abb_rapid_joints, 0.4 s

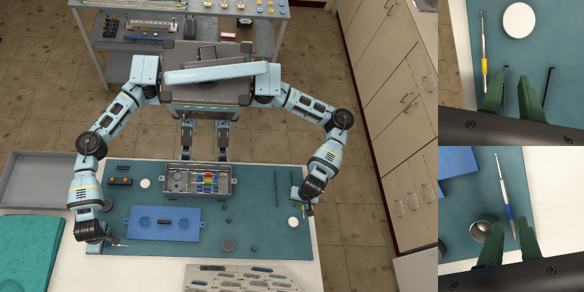R joints 108 36 -89 49 88 -83 -77, 651 -384 72, 1 0 -100, 100 0 1, 20. L joints 96 73 -78 105 83 -84 21, 459 423 77, 1 -1 -100, -18 -98 1, 20. Torso joints 420. Base. Camera 892 14 1358, -48 4 -88, -2 100 5
T_ROB_R: MoveAbsJ [108.0,35.8,-89.4,48.5,87.9,-82.9,-77.1], vmax, fine, tool0;
T_ROB_R: g_MoveTo 20.5;
T_ROB_L: MoveAbsJ [95.5,72.6,-77.9,104.8,82.8,-84.4,21.3], vmax, fine, tool0;
T_ROB_L: g_MoveTo 20.5;
Set_torso [419.9];
Set_base [0.0,0.0,0.0];

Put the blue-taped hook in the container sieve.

T_ROB_R: MoveAbsJ [107.9,35.7,-89.4,48.5,87.9,-82.9,-77.2], vmax, fine, tool0;
T_ROB_L: MoveAbsJ [94.0,74.4,-76.9,98.4,83.7,-83.0,21.8], vmax, fine, tool0;
